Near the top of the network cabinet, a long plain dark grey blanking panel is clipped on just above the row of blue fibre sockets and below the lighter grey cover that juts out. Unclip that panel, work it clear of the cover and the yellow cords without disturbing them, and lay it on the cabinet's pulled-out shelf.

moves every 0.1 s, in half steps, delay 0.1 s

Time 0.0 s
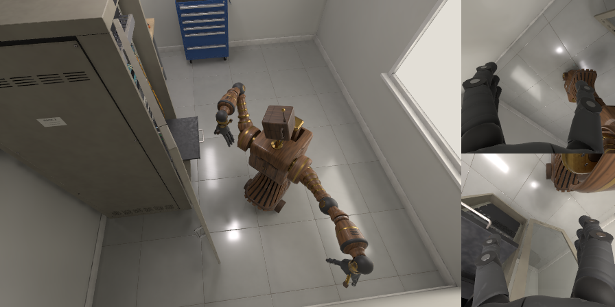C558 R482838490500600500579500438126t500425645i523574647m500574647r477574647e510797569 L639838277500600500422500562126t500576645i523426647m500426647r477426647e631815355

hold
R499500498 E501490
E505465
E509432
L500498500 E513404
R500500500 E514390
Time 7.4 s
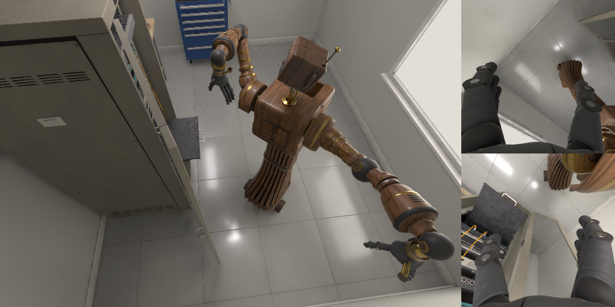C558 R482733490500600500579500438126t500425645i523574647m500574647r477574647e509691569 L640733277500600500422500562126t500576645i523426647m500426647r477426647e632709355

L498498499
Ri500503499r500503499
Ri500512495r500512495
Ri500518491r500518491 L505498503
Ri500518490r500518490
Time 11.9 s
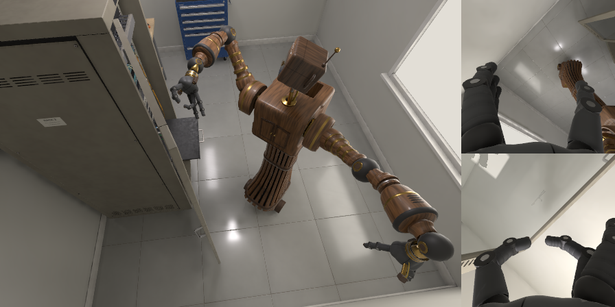C558 R443683421479509403566575493021t500480629i523603629m500518630r477603629e492686555 L639733276500600500422500562126t500576645i523426647m500426647r477426647e632709355

R456488507495524525500
R456490513498526521500
R457490517500528521500
R459492523502528520500
R462496526506528519500
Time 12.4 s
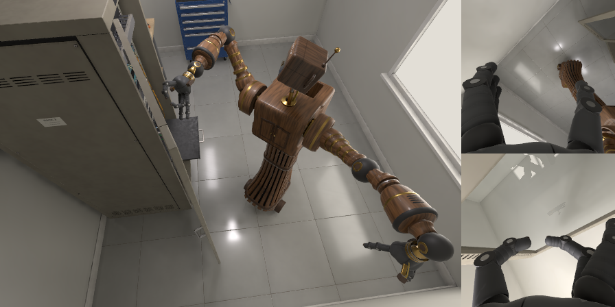C558 R430679423456498410543587477021t500480629i523603629m500518630r477603629e491685554 L639733276500600500422500562126t500576645i523426647m500426647r477426647e632709355

R466496531508528519500 L503498503
R467496535509528516500
R468496539510530514500 L496498499
R469498541512530513500
R471498542514528512500
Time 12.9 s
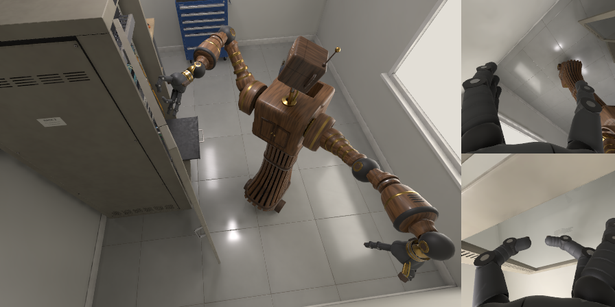C558 R420678432434495425521595475021t500480629i523603629m500518630r477603629e491686555 L640732277500600500422500562126t500576645i523426647m500426647r477426647e632709355

R470496547516528512500
R467492550516530510500 L502500501
R460488548516530510500
R453488544515530508500 L502500501
R444488544514530506500
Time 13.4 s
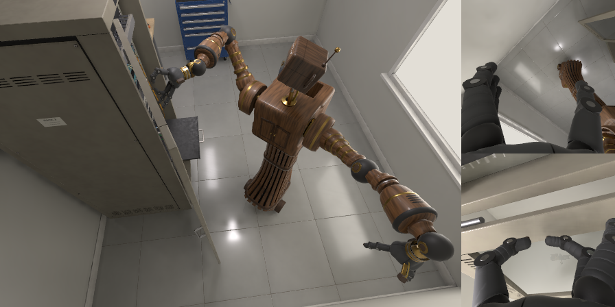C558 R409677446417497444505599486021t500480629i523603629m500518630r477603629e492686556 L640733276500600500422500562126t500576645i523426647m500426647r477426647e631710354

R438490544514530506500
R432494544514530504500
R427500543515530502500r500499501
R424512531513528500500r500498502
R427524516510522497500r500499501
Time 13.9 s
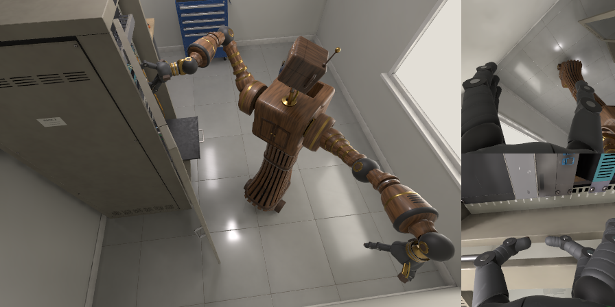C558 R392675458405499469499600501021t500480629i523603629m500518630r477603628e488685551 L640733276500600500422500562126t500576645i523426647m500426647r477426647e632709355

R445530498507512496500
R469530486503504495500
R488518489
R499504498
hold
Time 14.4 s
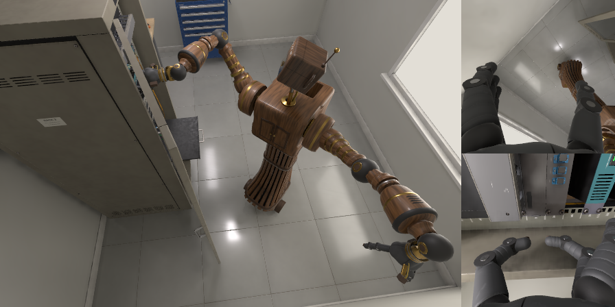C558 R378682458402504479502600506021t500480629i523603629m500518630r477603629e482683543 L639733276500600500422500562126t500576645i523426647m500426647r477426647e632709355

R504498507
R501500502499500498500
R496500495
R498500492
hold
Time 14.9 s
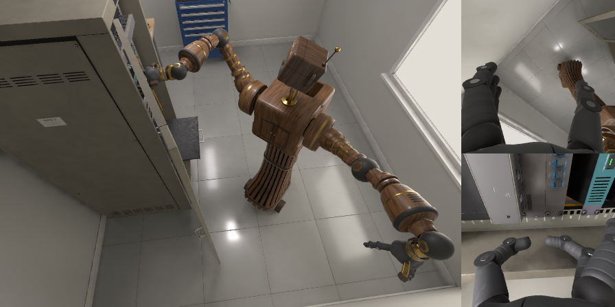C558 R379682459402504480503600506021t500480629i523603629m500518630r477603629e483683543 L640732277500600500422500562126t500576645i523426647m500426647r477426647e632709355

hold
hold
R503498510 L499496504
R502498512
R500498508
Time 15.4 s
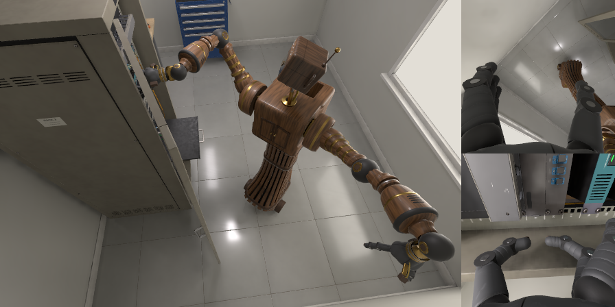C558 R379682459402504480503600506021t500480629i523603629m500518630r477603629e482683543 L640733276500600500422500562126t500576645i523426647m500426647r477426647e632709355

hold
hold
hold
hold
R481498499t500501500m500498500
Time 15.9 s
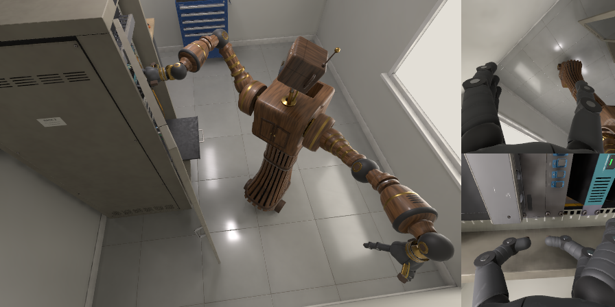C558 R379682460402504480503600506021t500480629i523603629m500518630r477603629e482684544 L639733276500600500422500562126t500576645i523426647m500426647r477426647e632709355

R461498497t500506498i500497503m500492496r500497503
R453500496501500502500t500503499i500499501m500496498r500499501
R453500496t500507497i500496504m500490495r500495504
R453500497t500499501i500501499m500503502r500501499
R460496500m500504503
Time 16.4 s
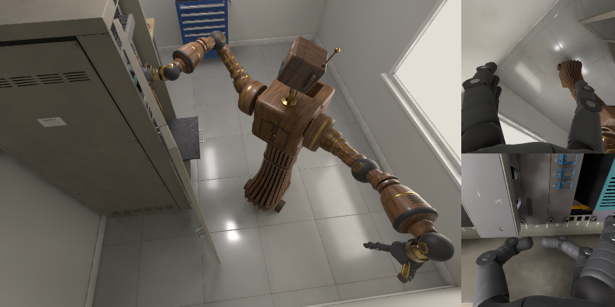C558 R369682458402504479503600506011t500484627i523601631m500512628r477600631e478684539 L640733276500600500422500562126t500576645i523426647m500426647r477426647e632709355

R470496499 L502498501
R479500500i500504497 L500500500
R485500500r500501499
R487500500i500503497
R489500499i500501499
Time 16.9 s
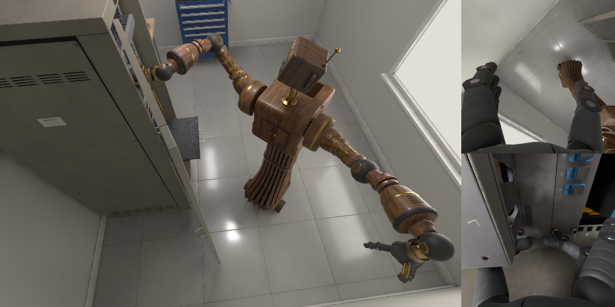C558 R361682458402504480502600506016t500482629i523602630m500516630r477602629e475684535 L640733276500600500422500562126t500576645i523426647m500426647r477426647e631710354

R490498501
R494498500
Rt500499501
hold
Rt500503501m500496500
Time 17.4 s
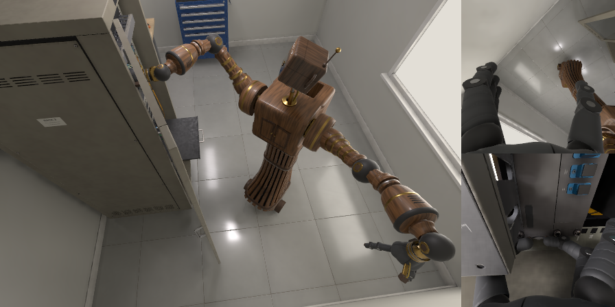C558 R360681457402503480502600506015t500483628i523603629m500516630r477603629e474684533 L640733276500600500422500562126t500576645i523426647m500426647r477426647e632709355

Rt500504501
Rt500504501m500495500
R492502502t500504500m500495500
Rm500501500
Rt500503500m500501500 L496498501
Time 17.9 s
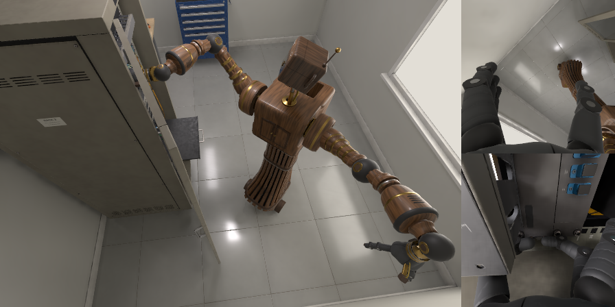C558 R360681457402503480502600506009t500486628i523603629m500513630r477603629e474684533 L640733276500600500422500562126t500576645i523426647m500426647r477426647e632709355

Rt500503500
Rt500503501
Rt500503501
Rt500498500
Rt500505497i500497503m500488494r500497502
Rt500512491i500494505m500478485r500494505
